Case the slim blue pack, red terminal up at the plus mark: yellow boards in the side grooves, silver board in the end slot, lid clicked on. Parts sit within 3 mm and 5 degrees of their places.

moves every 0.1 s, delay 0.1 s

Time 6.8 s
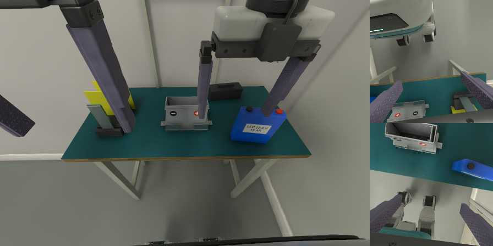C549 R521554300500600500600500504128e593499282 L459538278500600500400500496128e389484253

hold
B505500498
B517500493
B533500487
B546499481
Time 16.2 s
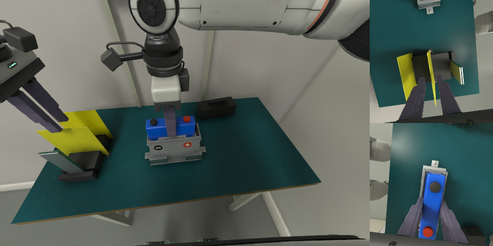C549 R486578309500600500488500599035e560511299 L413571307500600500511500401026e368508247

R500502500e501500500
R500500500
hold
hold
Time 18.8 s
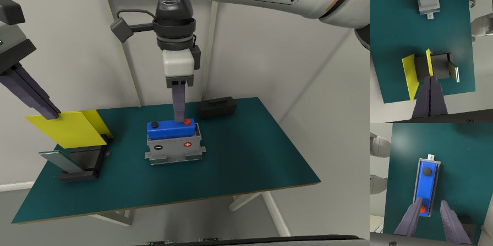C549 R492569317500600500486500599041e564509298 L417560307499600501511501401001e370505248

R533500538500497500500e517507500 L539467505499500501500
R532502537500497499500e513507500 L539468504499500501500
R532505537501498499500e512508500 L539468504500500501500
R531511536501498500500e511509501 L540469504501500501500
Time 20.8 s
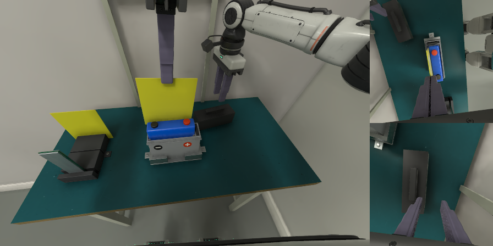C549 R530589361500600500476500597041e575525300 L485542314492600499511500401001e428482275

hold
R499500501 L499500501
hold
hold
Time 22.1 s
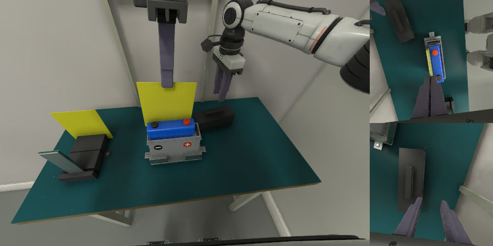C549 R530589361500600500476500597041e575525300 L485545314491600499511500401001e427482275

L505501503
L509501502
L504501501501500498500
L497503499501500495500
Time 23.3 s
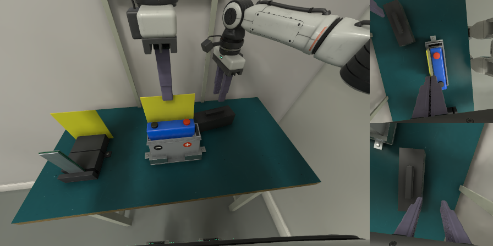C549 R530590361500600500476500597041e575526300 L485556315499600501511501401001e420485277

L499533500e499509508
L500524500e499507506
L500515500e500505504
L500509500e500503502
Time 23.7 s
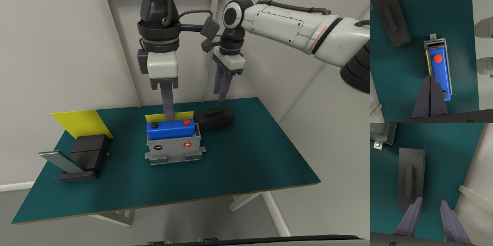C549 R530590361500600500476500597041e575526300 L485571315499600500511501401001e420489280

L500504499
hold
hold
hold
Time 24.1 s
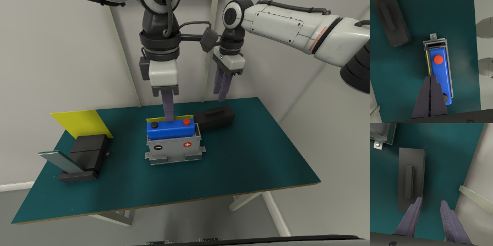C549 R530590361500600500476500597041e575526300 L485573315499600501511501401001e420490281

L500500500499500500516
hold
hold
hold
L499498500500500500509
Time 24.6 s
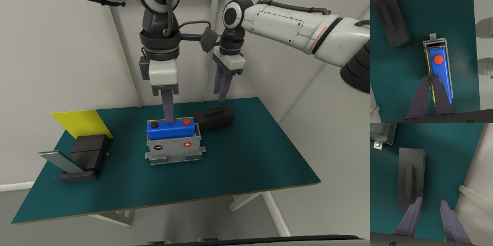C549 R530590361500600500476500597041e575525300 L485573315500600500511500401017e420490281

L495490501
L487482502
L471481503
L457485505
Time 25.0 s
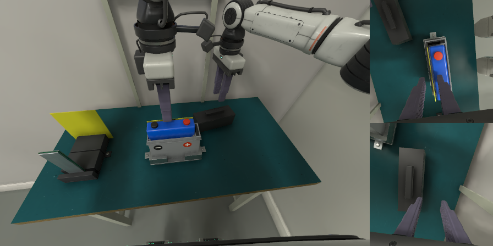C549 R530590361500600500476500597041e575525300 L482569315500600500511500401026e417489279

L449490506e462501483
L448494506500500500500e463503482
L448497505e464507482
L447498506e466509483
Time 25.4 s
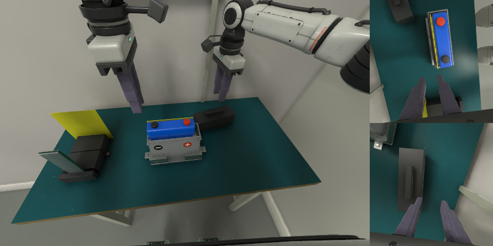C549 R530590361500600500476500597041e575526300 L461564318500600500511500401026e401490273

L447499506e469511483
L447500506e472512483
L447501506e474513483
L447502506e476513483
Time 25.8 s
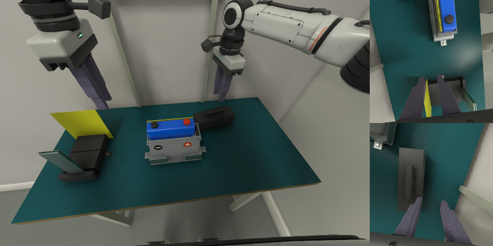C549 R530590361500600500476500597041e575526300 L438563320501600500511500401026e387495265

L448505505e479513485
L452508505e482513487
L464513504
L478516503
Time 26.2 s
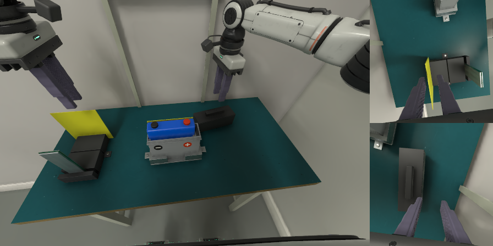C549 R530590361500600500476500597041e575525300 L415566323501600500511500401026e377501258

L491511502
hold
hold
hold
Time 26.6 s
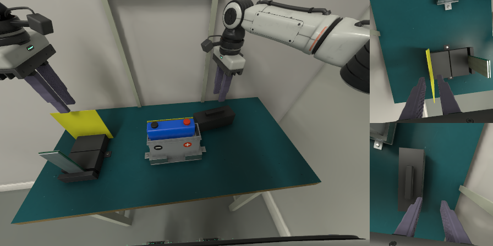C549 R530590361500600500476500597041e575526300 L409570323500600500511500401026e374504257

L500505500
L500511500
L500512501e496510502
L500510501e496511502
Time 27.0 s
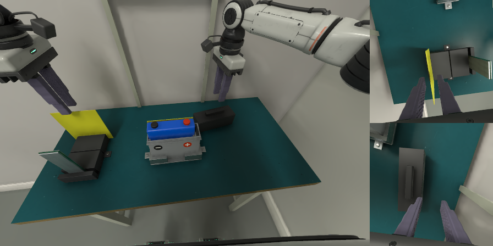C549 R530590361500600500476500597041e575526300 L410572323500600500511500401026e374505257

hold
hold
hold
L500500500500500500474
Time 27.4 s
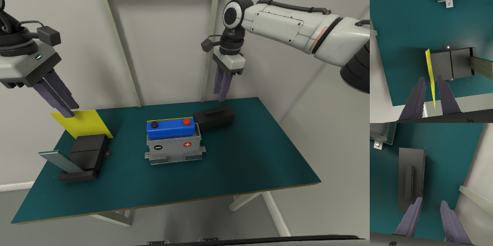C549 R530589361500600500476500597041e575525300 L410575324500600500511500401026e373508258

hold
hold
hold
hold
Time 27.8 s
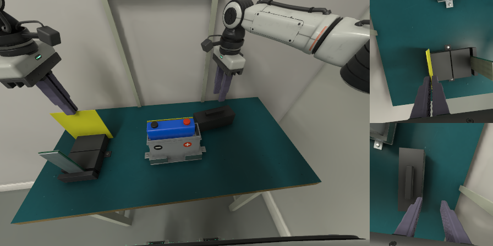C549 R530589361500600500476500597041e575525300 L410575324500600500511500401001e373508258

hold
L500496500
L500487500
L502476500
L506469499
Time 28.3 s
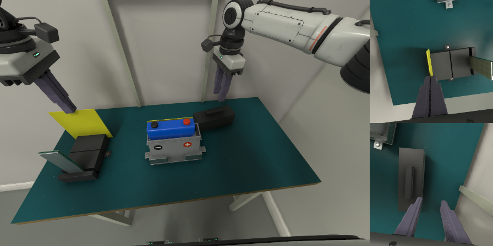C549 R530589361500600500476500597041e575525300 L410572324500600500511500401001e374507258

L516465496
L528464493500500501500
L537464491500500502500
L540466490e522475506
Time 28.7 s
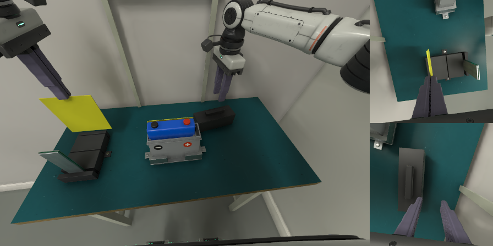C549 R530589361500600500476500597041e575525300 L417558322499600500511500401001e378501259

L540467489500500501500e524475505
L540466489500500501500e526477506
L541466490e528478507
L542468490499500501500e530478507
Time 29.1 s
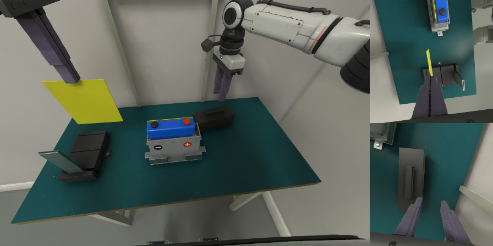C549 R530589361500600500476500597041e575525300 L434542317497600500511501401001e388490261

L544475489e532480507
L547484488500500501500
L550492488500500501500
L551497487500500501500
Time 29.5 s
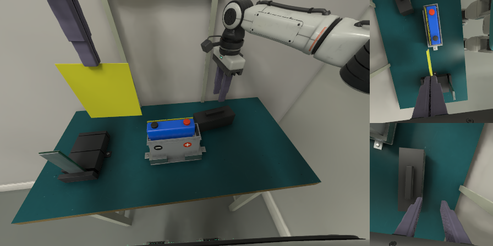C549 R530590361500600500476500597041e575526300 L454532312495600500511500401001e402482264

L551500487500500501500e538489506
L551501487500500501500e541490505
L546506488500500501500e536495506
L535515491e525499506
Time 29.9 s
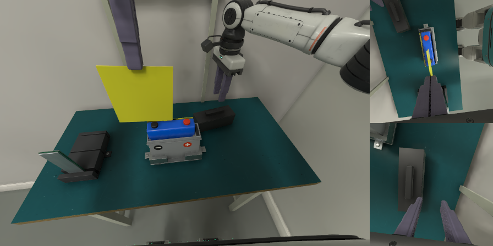C549 R530590361500600500476500597041e575525300 L476531306492600499511500401001e419477267

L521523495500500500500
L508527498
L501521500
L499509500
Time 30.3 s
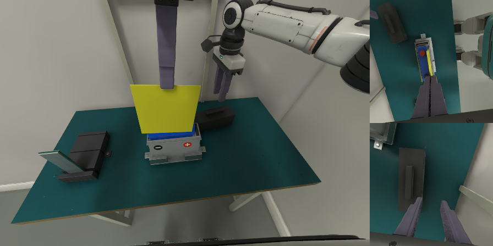C549 R530590361500600500476500597041e575525300 L487540304491600500511501401001e426478270

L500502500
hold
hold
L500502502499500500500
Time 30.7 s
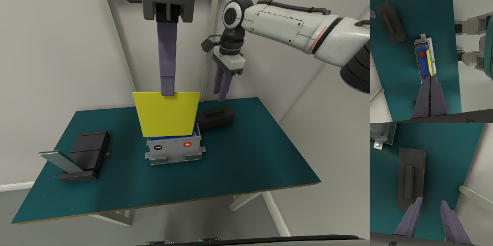C549 R530590361500600500476500597041e575525300 L487542304492600500511501401001e425478271

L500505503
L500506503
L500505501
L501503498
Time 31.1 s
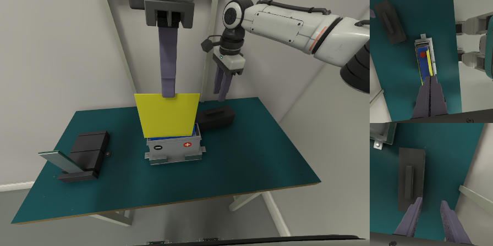C549 R530590361500600500476500597041e575525300 L487544305492600499511500401001e425479272

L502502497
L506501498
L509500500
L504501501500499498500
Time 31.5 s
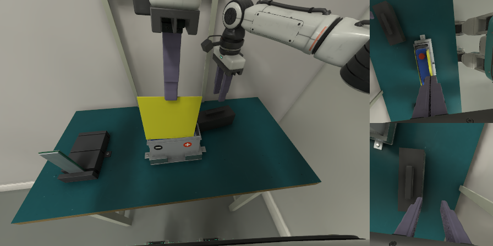C549 R530590361500600500476500597041e575525300 L489545304491600499511500401001e426479272

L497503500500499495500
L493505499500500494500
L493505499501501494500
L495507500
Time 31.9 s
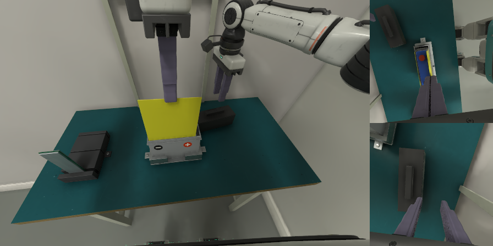C549 R530590361500600500476500597041e575525300 L487547304498600499512499401001e422480272

L498510501e496501500
L499519501e500502503
L500528500e499505506
L499536500e499509509
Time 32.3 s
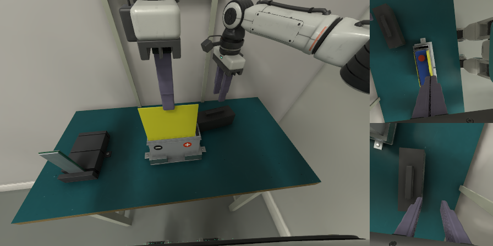C549 R530590361500600500476500597041e575526300 L486554304500600499511500401001e418481272

L500540500e500511510
L500535500e501510509
L500525500e501507507
L500515500e501504504
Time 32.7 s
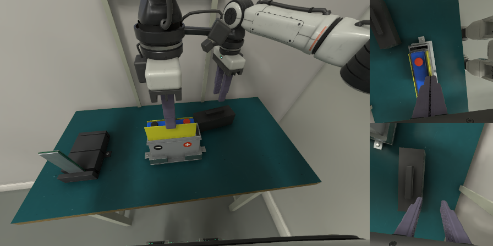C549 R530590361500600500476500597041e575525300 L486569304500600499511499401001e418485276

L500509500
L500504501
hold
hold
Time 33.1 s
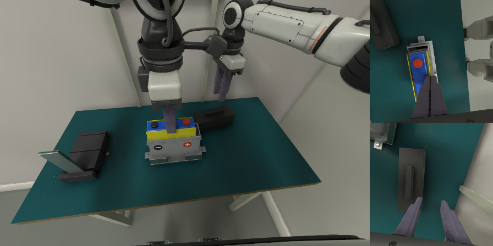C549 R530590361500600500476500597041e575525300 L486573304500600499511500401001e419487278

hold
L500500500500500500516
hold
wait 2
L497495499500498500540
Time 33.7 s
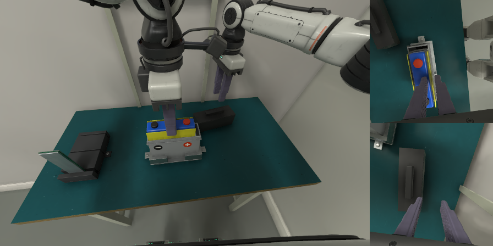C549 R530590361500600500476500597041e575525300 L486573304500600500511500401017e419487278

L492486498500495500540
L481482496500488500529
L465484493500478500500
L453489491500472500500e464490472
